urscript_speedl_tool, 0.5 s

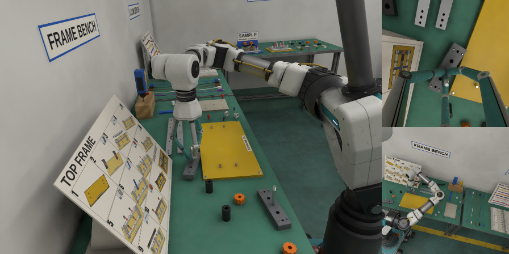R -32 473 705, 0 100 0, 98 0 -19, 3, tips 0 -7 199, 8 5 199, -7 4 199. Base. Camera 510, -3 46 89, 100 7 0

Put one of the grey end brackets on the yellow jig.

speedl(in_tool([0.001, 0.000, -0.005, 0.00, 0.00, 0.00]), a=5)
rq_move(255)
set_thumb([0.000, 0.000, 0.000])
set_index([0.000, 0.000, 0.000])
set_middle([0.000, 0.000, 0.000])
set_base([0.000, 0.000, 0.000])
